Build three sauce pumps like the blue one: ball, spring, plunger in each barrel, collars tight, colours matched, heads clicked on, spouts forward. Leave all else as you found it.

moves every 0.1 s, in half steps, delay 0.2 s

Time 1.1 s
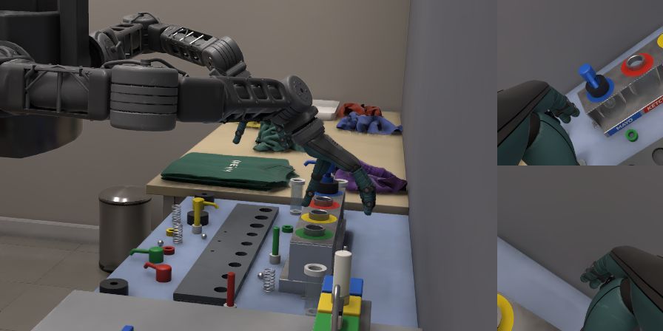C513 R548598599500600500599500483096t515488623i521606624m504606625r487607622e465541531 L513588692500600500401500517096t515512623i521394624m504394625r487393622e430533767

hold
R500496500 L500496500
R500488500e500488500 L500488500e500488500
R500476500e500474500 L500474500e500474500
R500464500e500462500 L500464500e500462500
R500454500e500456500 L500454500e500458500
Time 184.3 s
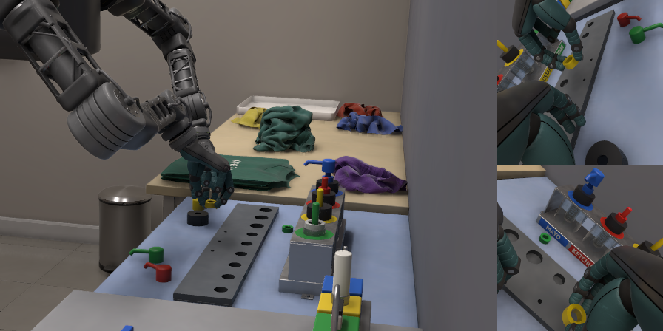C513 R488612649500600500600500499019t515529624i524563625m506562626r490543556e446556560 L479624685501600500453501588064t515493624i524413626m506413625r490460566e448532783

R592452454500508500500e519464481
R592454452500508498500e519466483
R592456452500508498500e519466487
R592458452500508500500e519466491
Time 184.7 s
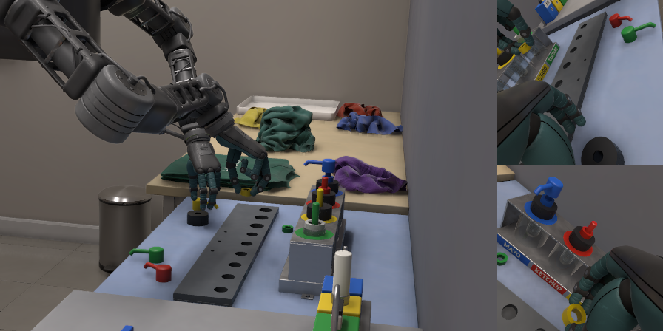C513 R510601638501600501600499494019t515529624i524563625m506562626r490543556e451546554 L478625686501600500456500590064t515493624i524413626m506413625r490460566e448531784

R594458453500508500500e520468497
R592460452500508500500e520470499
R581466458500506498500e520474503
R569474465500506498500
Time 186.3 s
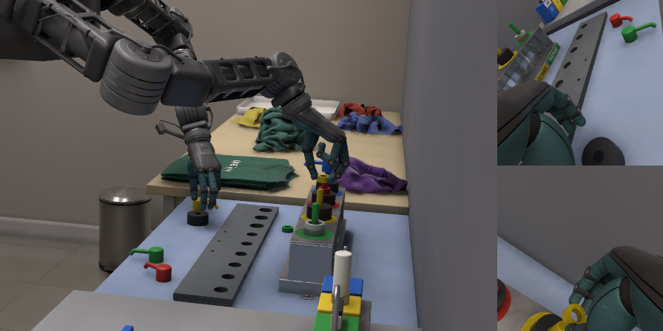C513 R543590621501600501598499482019t515529624i524563625m506562626r490543556e459537555 L478625686501600500456500590064t515493624i524413626m506413625r490460566e448531784

R498510502
R498508500
hold
hold
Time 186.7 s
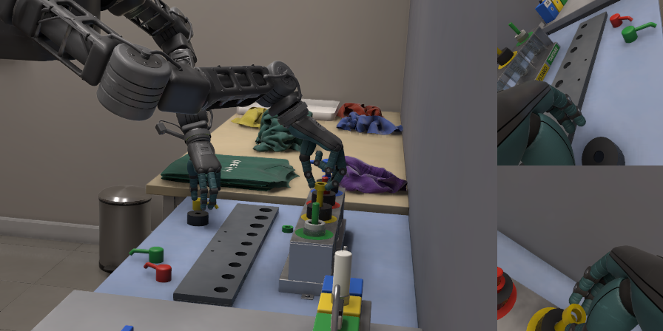C513 R543594622502600501598499482019t515529624i524563625m506562626r490543556e458539556 L478625686501600500456500590064t515493624i524413626m506413625r490460566e448531784

hold
R500512500 L498514498500498500500
R500526500 L494528498
R500534500 L494536498500498502500
R500532500e498506504 L496536498
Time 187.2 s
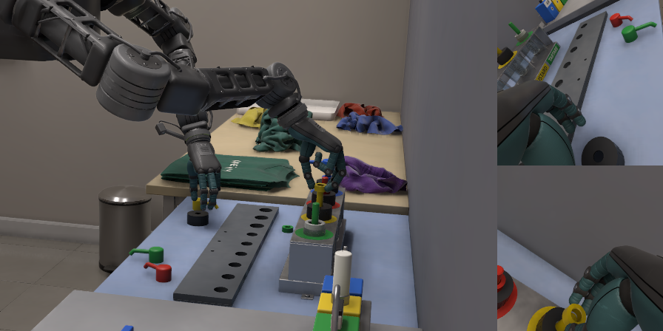C513 R543595622502600501598499482019t515529624i524563625m506562626r490543556e457539556 L478626686501600500455500589064t515493624i524413626m506413625r490460566e448532783

R500524500 L498528498
R500514498 L498520500
R500508500 L500512502
L500508500
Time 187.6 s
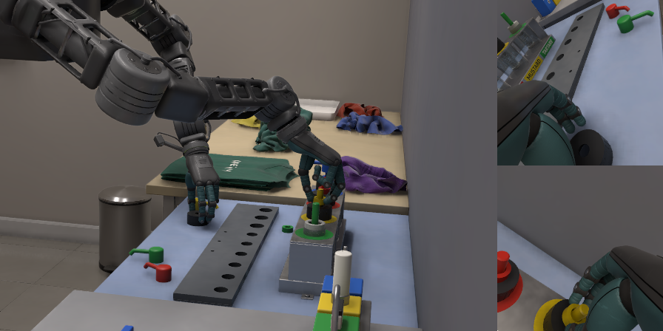C513 R543602622501600501598499482019t515529624i524563625m506562626r490543556e457541557 L477633685500600500454500589064t515493624i524413626m506413625r490460566e448537781

hold
L500500500
hold
hold
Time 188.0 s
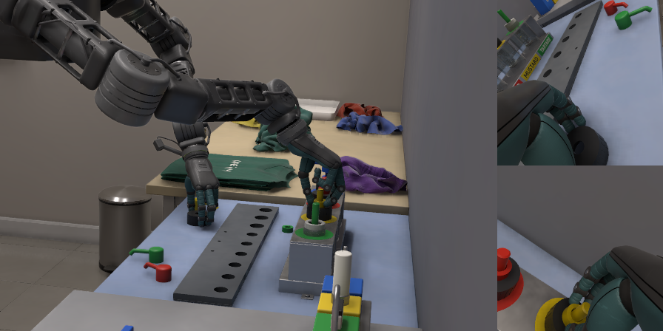C513 R543602622501600501598499482019t515529624i524563625m506562626r490543556e457541557 L477635685500600500454500589064t515493624i524413626m506413625r490460566e448537781

hold
Rm500493497 Lt500499500m500501500
Rt500507498i499497499m500497498 Lt500495500i500504500m500505500
Rt500499500i500501500m500501500 L500500498502498500500
Rt500498500i500502500m500502500 Lt500495500i500505500m500505500
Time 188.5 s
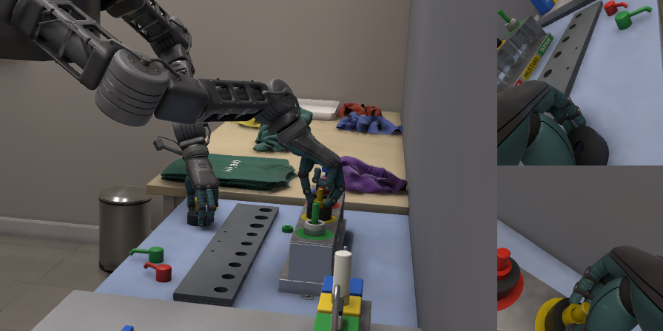C513 R543602622501600501598499482019t515529624i524563625m506562626r490543556e457541557 L477635685500600500454500589063t515492624i524414626m506414625r490460566e448537781

R500498500t500496500i500504500m500504500 Lt500496500i500505500m500505500
R500486500t500489500i500511500m500513500r500499503 Lt500496500i500505500m500505500
R500470500t500491500r500499505 Lt500496500i500505500m500505500
R498452498500498500500t500495500m500507500r500499505 Lt500496500i500505500m500505500
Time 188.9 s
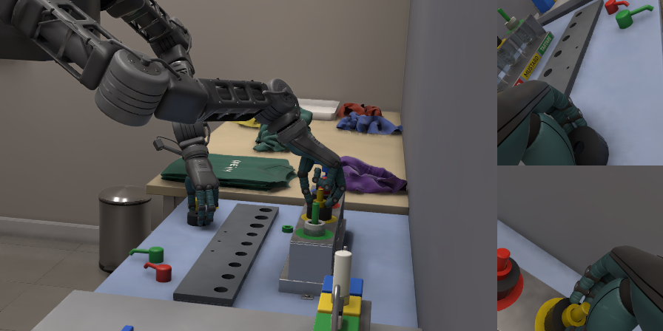C513 R542602622501600501598499482027t515525624i524567625m506566626r490543556e457541557 L477635685500600501454499589051t515486624i524420626m506421625r490460566e448537780

R492442495500492500500r500499506 L500498500t500501500i500506500m501500500
R469452488500480500500r500499505 L500494500t500496499i499502499m500502499
R441470480500470502500e465478431 L502486498t501487498i499504499m500505498r500500498
R416492470500464502500r500500502e448482420 L509476487500498500500t502479497i499507499m500509498r500500497
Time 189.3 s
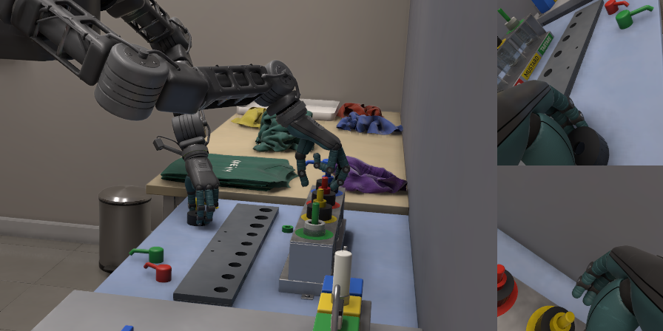C513 R541592621502600501599498487043t515518624i524576625m506576626r490541563e457538554 L477634685500600501454499589047t515486625i524425626m506424625r490460566e448537780

R406506465500462500500e434486419 L520468471500494500500t502479497i499509499m500509498r500500497
R400518465500464500500e425488422 L534462452500492500500t501479496i499511498m500511497r500500497
R400522465500466502500e425484430 L542458439500490500500i499512498r500500497
R400528465500466502500e422482438 L553456430500490498500r500500497e545524459
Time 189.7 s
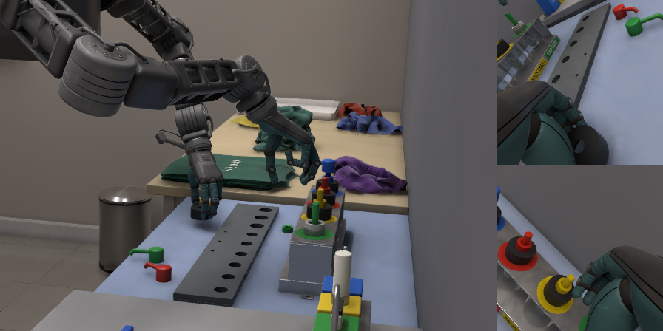C513 R523590615502600501599498513043t515518624i524576625m506576626r490540566e446535539 L480629681500600501451499587044t515483624i524424626m506424625r490460563e449537780

R402532465500466502500e422478444 L558454424500490498500r500499497
R402536465500468502500 L558454420500492500500
R404538465500468502500 L558454420500492500500r500499497
R406542465500468500500 L558454420500492500500
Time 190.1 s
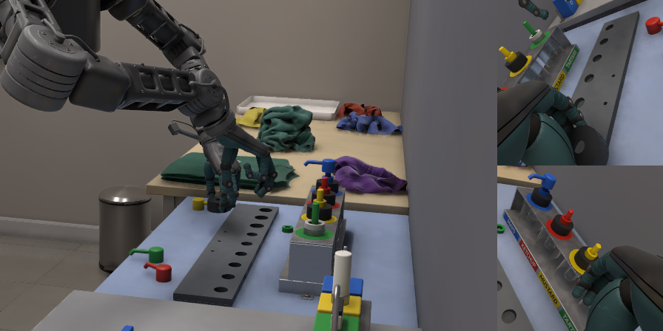C513 R502596607501600500593499537043t515518624i524576625m506576626r490540566e430531525 L492619666501600501445500584044t515483624i524424625m506425625r490459559e458542772

R408546465500468500500 L558456420500490500500
R410552467500468502500 L558456420500490500500r500499499
R416558470500468502500 L558456420500492498500
R432558475500472500500 L560458420500492498500
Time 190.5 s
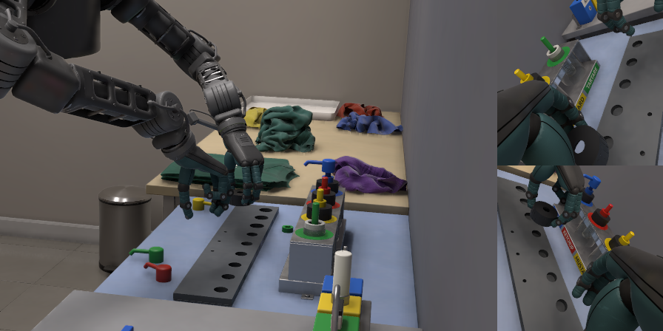C513 R480607599501600500580499560043t515518624i524576625m506576626r490540566e410525516 L505609646500600501439499579044t515483624i524424625m506425625r490458556e471548754

R447556480500476500500 L560458418500492500500
R467548488500482500500 L560458418500492500500
R482538495500486502500 L560458420498492498500e540486415
R492526497500492502500 L560460420498490498500
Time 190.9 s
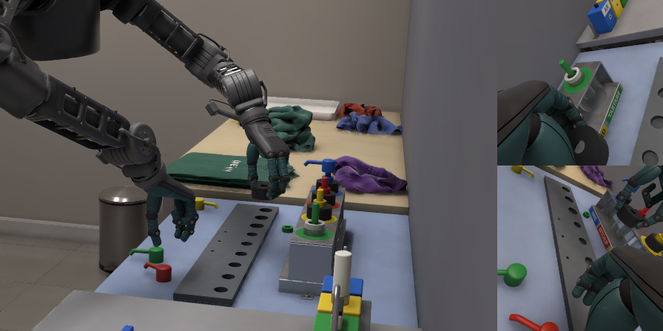C513 R468618595501600500568499573043t515518624i524576625m506576626r490540566e405523514 L516601631500600501435499576044t515483624i524424625m506425625r490457556e478549740

R498514500500496500500 L560460420500490498500
R498506498 L558460416500490500500
L558462418500490500500
R502500500 L553468428500492498500
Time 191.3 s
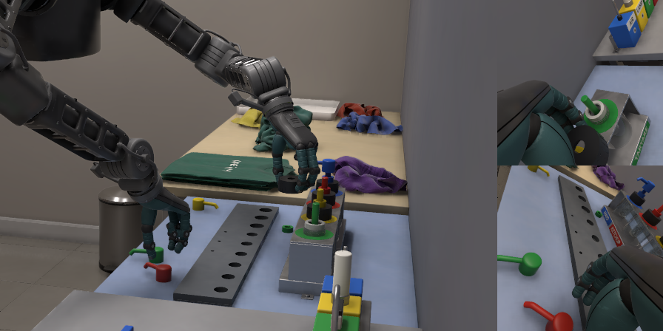C513 R467623594501600500564499577043t515518624i524576625m506576626r490540566e406525515 L531591612500600501429499571044t515483624i524424625m506425625r490457556e486544716

L544476439500492498500
L533484454498492498500
L524490468498494498500
L515498481500496500500
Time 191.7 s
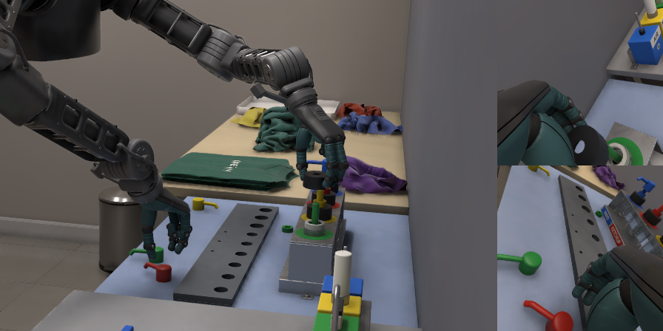C513 R467623594501600500564499577043t515518624i524576625m506576626r490540566e406525515 L540586599500600501425499567044t515483624i524424625m506425625r490457556e488540701

L509500489500496500500
hold
hold
hold
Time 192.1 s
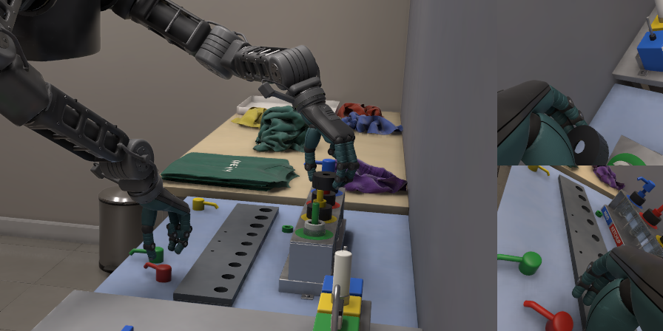C513 R467623594501600500564499577043t515518624i524576625m506576626r490540566e406525515 L543585595500600501423500564044t515483624i524424625m506425625r490457556e488538694

L490514503
L482526505
L479536507
L484540505e493514510
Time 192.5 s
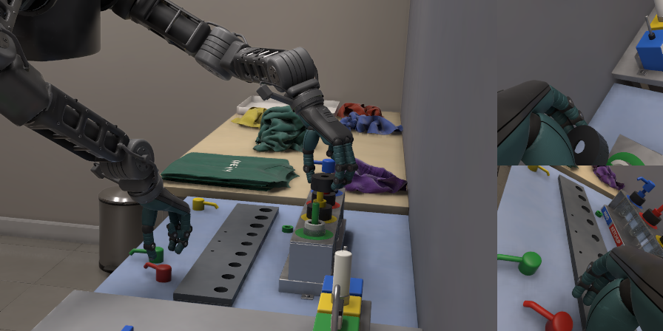C513 R467623594501600500564499577043t515518624i524576625m506576626r490540566e406525515 L541588596500600501423500564044t515483624i524424625m506425625r490457556e487539695

L492538501
L498532502
L500524500
L500516500
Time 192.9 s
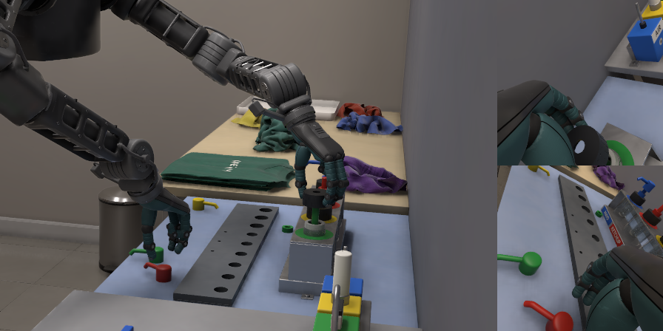C513 R467623594501600500564499577043t515518624i524576625m506576626r490540566e406525515 L539595596500600501423500564044t515483624i524424625m506425625r490457556e485542696

L500510500
L500506500
L500504500
hold
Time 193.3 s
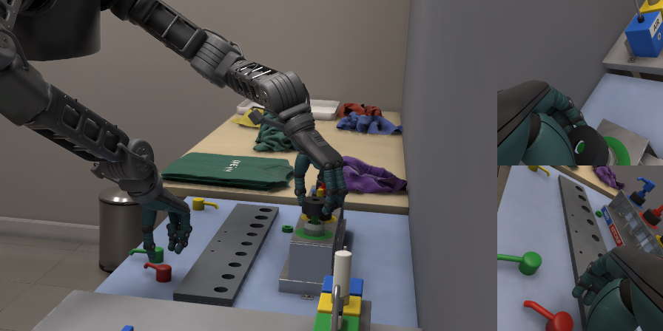C513 R467623594501600500564499577043t515518624i524576625m506576626r490540566e406525515 L539598596500600501423500564044t515483624i524424625m506425625r490457556e485543696

hold
hold
R500514500 L500512500
R500530502 L500524500
R500538502 L500530500
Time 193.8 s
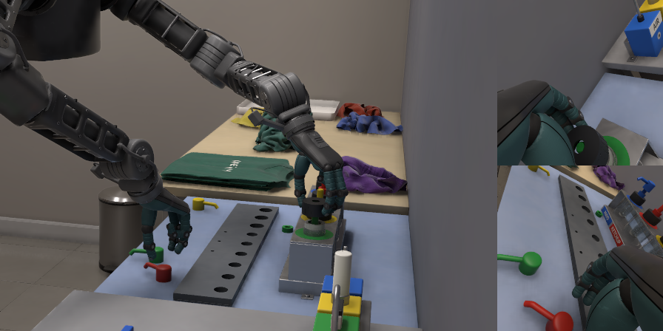C513 R467624594501600500564499577043t515518624i524576625m506576626r490540566e407525515 L539599596500600501423500564044t515483624i524424625m506425625r490457556e484543696

R500538502 L500528500
R500530500 L500522498
R500520500e510508505 L500514500
R500512500 L500508500
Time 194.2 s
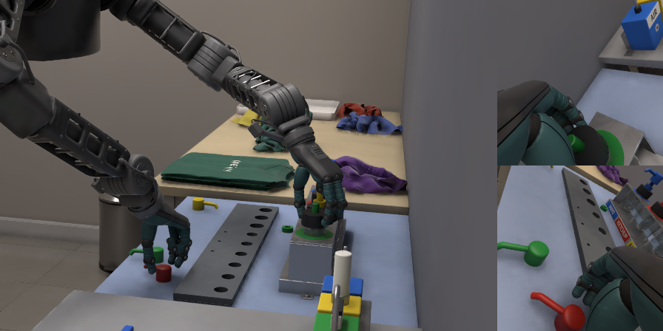C513 R467631595501600500564499577043t515518624i524576625m506576626r490540566e408529517 L539605596500600501423500564044t515483624i524424625m506425625r490457556e483545695

R500506500
hold
hold
hold
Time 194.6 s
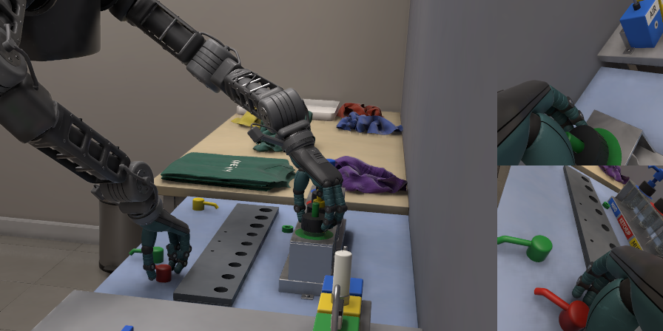C513 R467633595501600500564499577043t515518624i524576625m506576626r490540566e409530517 L539606596500600501423500564044t515483624i524424625m506424625r490457556e483545694

L500502502500516500500
R500500500 L500502502500534500500
L500502502500552500500
L500502500500566500500
L498502500500572500500e517468489
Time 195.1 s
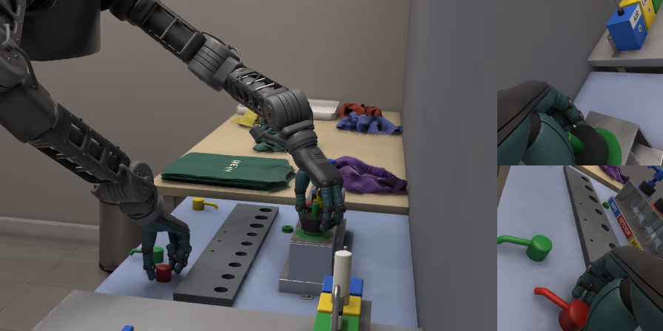C513 R467633594501600500564499577043t515518624i524576625m506576626r490540566e409530517 L539606596500600501439500580044t516483624i524424625m506424625r490457556e484544695

L498504502500572500500e518458475
L500504502500564500500e509460463
L500502502500550502500
L500502502500532502500e497482464
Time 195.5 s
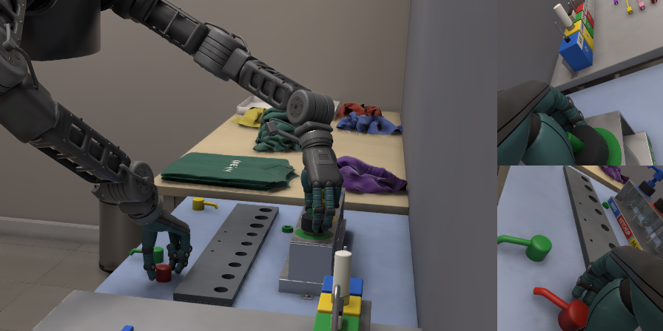C513 R467633594501600500564499577043t515518624i524576625m506576626r490540566e409530517 L539606596501600500485500599044t516483624i524424625m506425625r490457556e487537691

L500502502500516500500
hold
Lt499480496m500510498
hold
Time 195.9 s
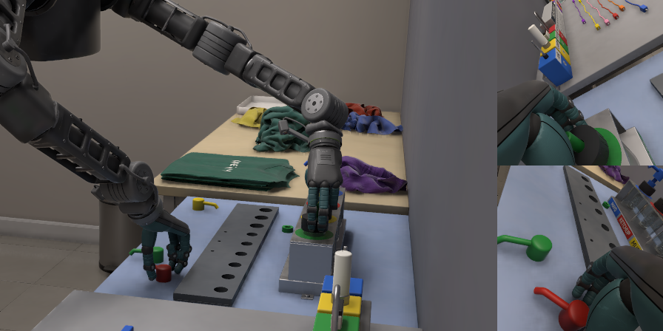C513 R467633595501600500564499577043t515518624i524576625m506576626r490540566e409530517 L539606596501600500500500600044t516483624i524424625m506425625r490457556e486534686

L500500502t499490499i499506499m500505499
L500498500t501500500i499500500m500501500
Lt501502500i500498500m500498500
Lt501504500i500496500m500496500
Lt500506500i500493500m500493500r500501502
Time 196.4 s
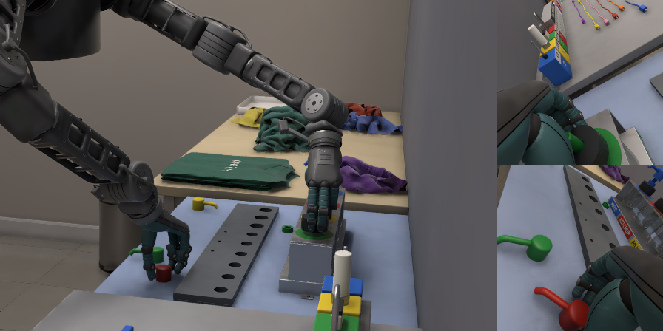C513 R467633595501600500564499577043t515518624i524576625m506576626r490540566e409530517 L539606596501600500500500600046t515484624i524423626m506423625r490457556e486534686

L498498498500496500500r500501505
L498498498500490500500t499503500i500497500r500503506
L500500500500484500500r500502506
L502500500500470500500r500501505e514494529
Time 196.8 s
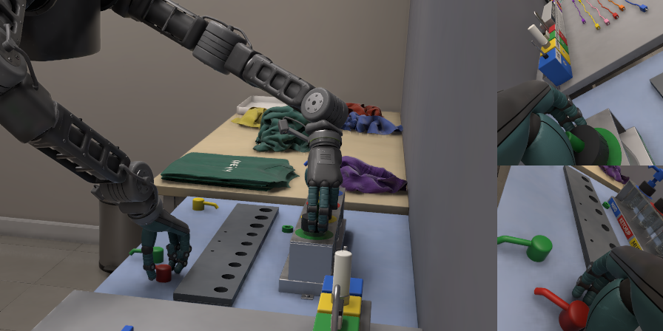C513 R467633595501600500564499577043t515518624i524576625m506576626r490540566e409530517 L539606596501600500499500600058t516490624i524417626m507417625r490458558e486534686

L500500500500452500500
L498500500500442500500e511498537
L498500500498438500500e498518526
L498500498498436500500r500500501e487534513
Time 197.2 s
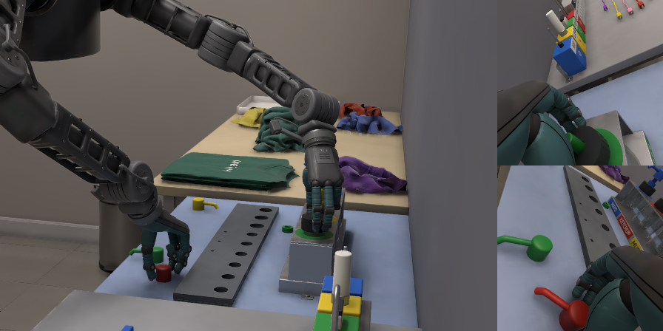C513 R467633595501600500564499577043t515518624i524576625m506576626r490540566e409530517 L539606596501600501477499597060t515491624i524416626m507416625r490460565e489533692

L500500500498430500500
L502500500500424500500
L502498498500422500500
L500500498500420500500e487498457
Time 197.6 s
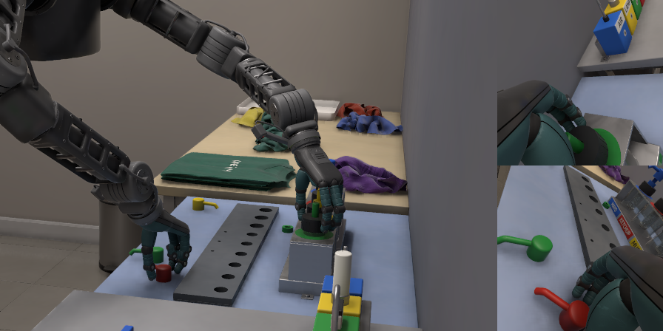C513 R467633595501600500564499577043t515518624i524576625m506576626r490540566e409530517 L539606596500600500435500576060t515491624i524416626m507416625r490460566e488538696

L500500500500430498500
L502498500500448498500
L500502502500470500500
L500500500500488500500
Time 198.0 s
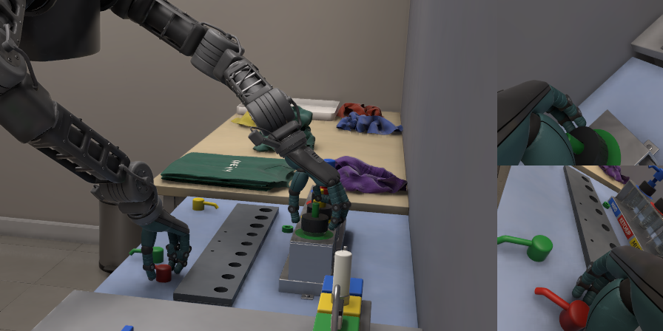C513 R467633595501600500564499577043t515518624i524576625m506576626r490540566e409530517 L539605596501600500405501531060t515491624i524416626m507416625r490460566e485539688

hold
hold
Lt500498500i500502500m500503500
Lt500495500i500505500m500505500
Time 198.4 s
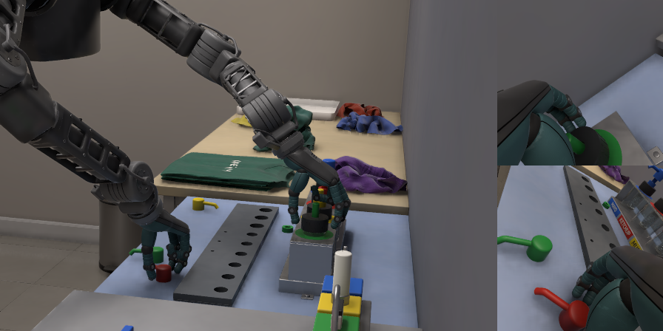C513 R467633595501600500564499577043t515518624i524576625m506576626r490540566e409530517 L539606596501600500401501517060t515491624i524416626m507416625r490460566e483539685

Lt500495500m500505500
L500502500t500495500i500505500m500505500
Lt500496500i500505500m500505500
Lt500501500i500505500m500505500
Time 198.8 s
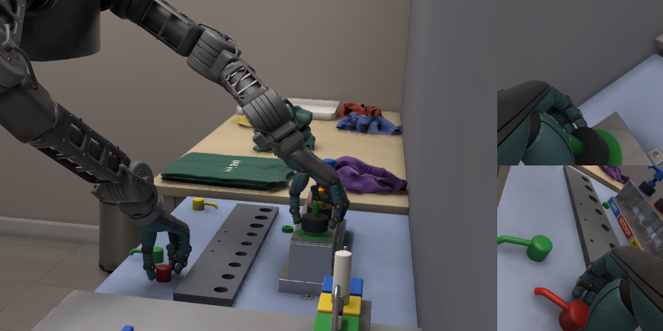C513 R467633595501600500564499577043t515518624i524576625m506576626r490540566e409530517 L539606596501600500402501517051t515486624i524421626m506421625r490460566e483539685

Li500506500m500501500
L500500500t501488498i499506499m500505498r500499499
Lt502470494i498513497m499513496r500500497
Lt504457486i498521494m499520493
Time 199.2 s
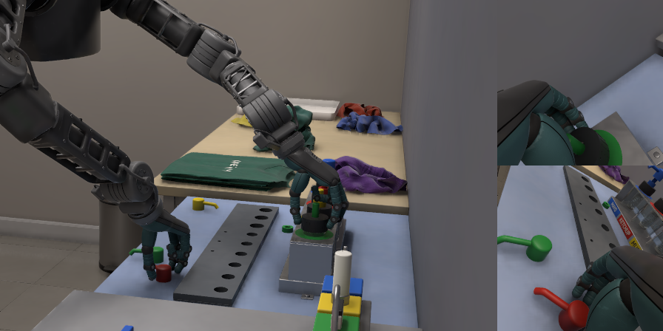C513 R467633595501600500564499577043t515518624i524576625m506576626r490540566e409530517 L539606596501600500402501517047t515487624i524425626m506424626r490460566e483539685

Lt504457484i498523493m499521492r500500497
Lt504456484i497525493m500523492r500500497
Lr500500497
Lr500500497
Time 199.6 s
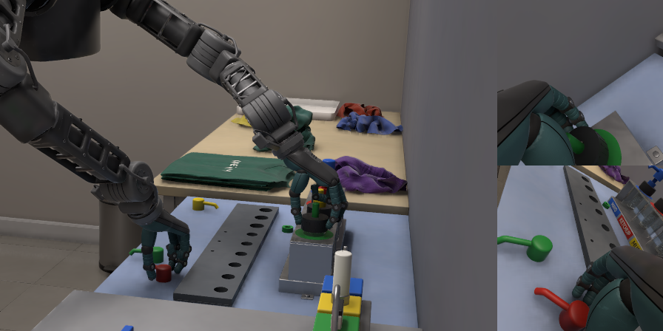C513 R467633595501600500564499577043t515518624i524576625m506576626r490540566e409530517 L539606596501600500402501517042t515483624i525426625m506426625r490460562e483539685

Lt504456483r500499497
L500500500500502500500
L500500500500508500500
L500500500500516500500r500499498
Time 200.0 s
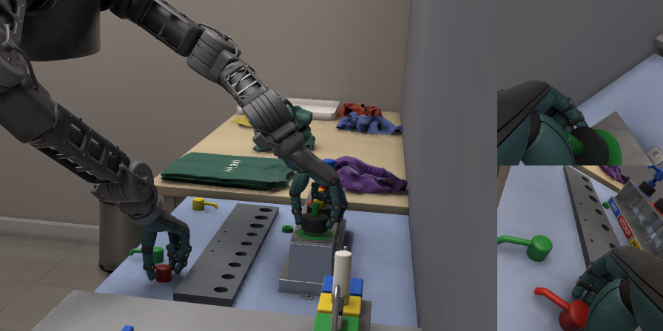C513 R467633595501600500564499577043t515518624i524576625m506576626r490540566e409530517 L539606596501600500402501517042t515483624i524426625m506426625r490459558e483539685

L500500500500526500500e513492521
L500500500500542500500
L500500500500560500500r500499499
L500500500500570500500
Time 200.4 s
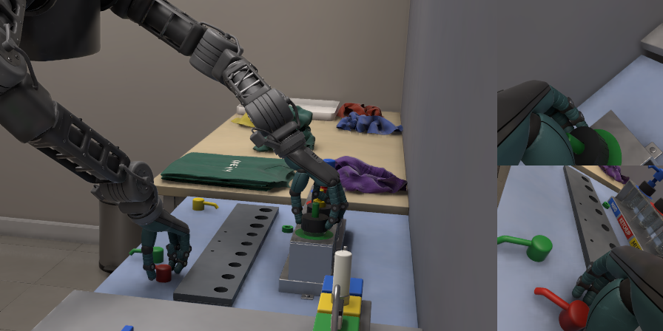C513 R467633595501600500564499577043t515518624i524576625m506576626r490540566e409530517 L539606596501600500407500537042t515483624i524426625m506426625r490458556e486538689

L500500500500574500500
L500502500500572502500e513482517
L498502500500570502500e516470503
L498500502500566500500e513470493
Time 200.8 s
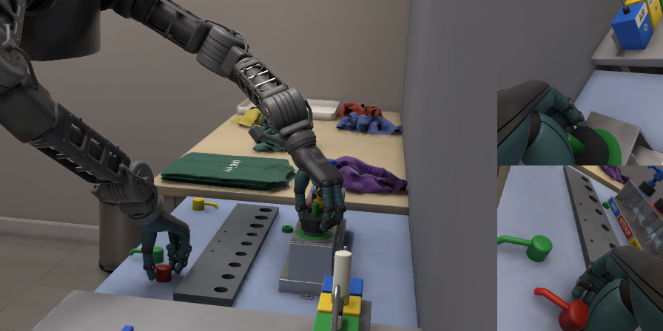C513 R467633595501600500564499577043t515518624i524576625m506576626r490540566e409530517 L539606596501600501433500574042t515483624i524426625m506426625r490457556e488537695

L500500502500562500500
L500500500500558500500
L500500500500552500500
L500500500500544500500
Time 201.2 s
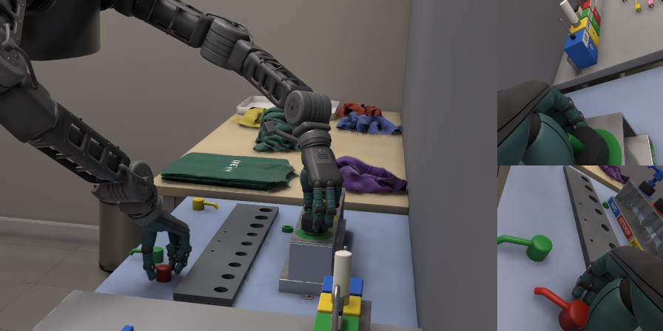C513 R467633595501600500564499577043t515518624i524576625m506576626r490540566e409530517 L539606596500600500474500597042t515483624i524426626m506426625r490457556e490533694

L500500500500528500500
hold
hold
Lt503462487i497521494m499520493
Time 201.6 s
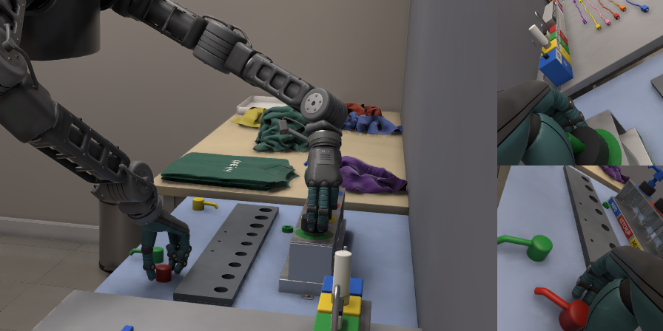C513 R467633595501600500564499577043t515518624i524576625m506576626r490540566e409530517 L539606596500600500500500600042t515483624i524426626m506426625r490457556e486534686

Lt501483497i499509498m500509498
Lt500501500i500499500m500499500
Lt500503500i500497500m501497500
Lt500504500i500496500m500496500
Lt500509500i500489500m500489500r500501504
Lt500507500i499492500m500491500r500502506
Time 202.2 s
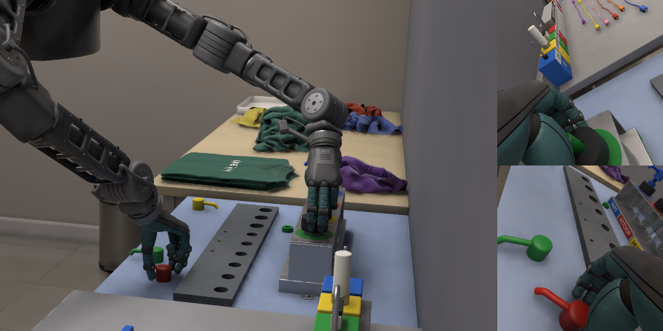C513 R467633595501600500564499577043t515518624i524576625m506576626r490540566e409530517 L539606596500600500500500600048t516486624i524423626m506423626r490457556e486534686

Lt500502500i499497500m500496500r500503507
Lm500501500r500501505
Lr500500504
Lt500499500
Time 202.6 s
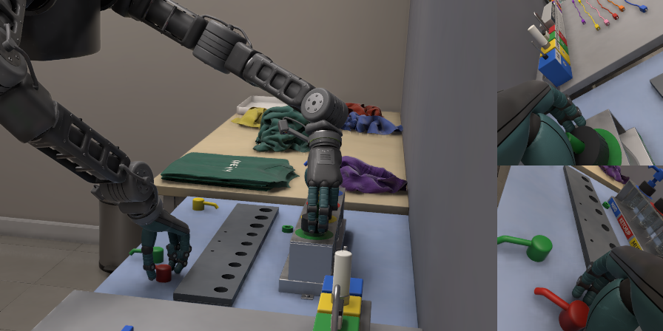C513 R467633595501600500564499577043t515518624i524576625m506576626r490540566e409530517 L539606596500600500500500600063t515492624i524415626m506415626r490460562e486534686

L500500500500498500500
L500500500500496500500r500500501
L500500500500490500500
L500500500500480500500
